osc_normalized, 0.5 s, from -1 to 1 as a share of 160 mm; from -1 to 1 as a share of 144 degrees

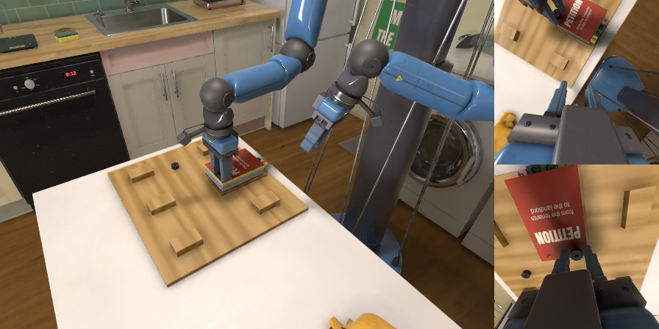R 471 -113 66, 0 0 -100, -2 100 0, 32. L 300 30 174, 30 -26 -92, -92 -33 -21, 37. Base. Camera 789 473 612, -44 -65 -62, -82 57 -1

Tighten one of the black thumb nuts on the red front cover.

[-0.001, -0.004, 0.003, 0.000, 0.000, -0.093, 1.00, 0.000, 0.000, 0.000, 0.000, 0.000, 0.000, 0.22, 0.000, 0.000, 0.000]
